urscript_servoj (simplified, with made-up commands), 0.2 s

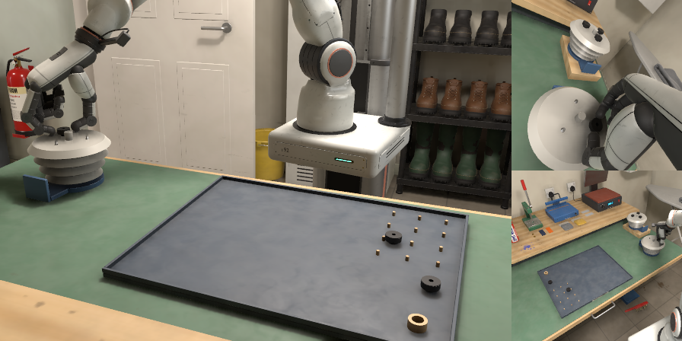R joints 35 20 100 0 27 -17, 622 -361 922, 1 -1 -100, 86 -51 1, 18, tips 24 38 154, 26 91 156, 9 63 99, -14 58 89, -30 58 80. Torso joints 440. Base. Camera 1359 528 1263, -81 -46 -36, -50 87 0
servoj([0.6169, 0.3435, 1.7425, -0.0013, 0.4643, -0.2968])
rq_move(222)
set_thumb([0.024, 0.038, 0.154])
set_index([0.026, 0.091, 0.156])
set_middle([0.009, 0.063, 0.099])
set_ring([-0.014, 0.058, 0.089])
set_little([-0.030, 0.058, 0.080])
set_torso([0.440])
set_base([0.000, 0.000, 0.0000])

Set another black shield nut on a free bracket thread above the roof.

rq_move(224)
set_thumb([0.024, 0.040, 0.154])
set_index([0.025, 0.092, 0.156])
set_middle([0.009, 0.062, 0.105])
set_ring([-0.014, 0.058, 0.092])
set_little([-0.030, 0.057, 0.082])
